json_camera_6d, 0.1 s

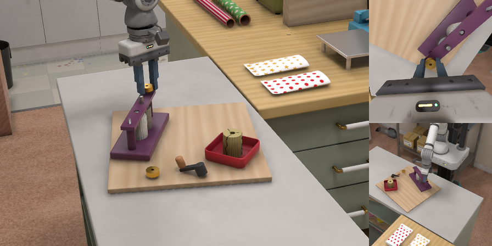R -88 -87 1454, 5 89 46, -79 32 -53, 27. Camera 708, -4 -88 -47
{"arm": {"position": [-0.088, -0.087, 1.454], "rotation": [0.617, 0.337, -0.711, -0.785, 0.321, -0.530], "gripper": 0.027}}

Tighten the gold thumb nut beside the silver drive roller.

{"arm": {"position": [-0.087, -0.087, 1.455], "rotation": [0.202, 0.448, -0.871, -0.978, 0.139, -0.156], "gripper": 0.023}}
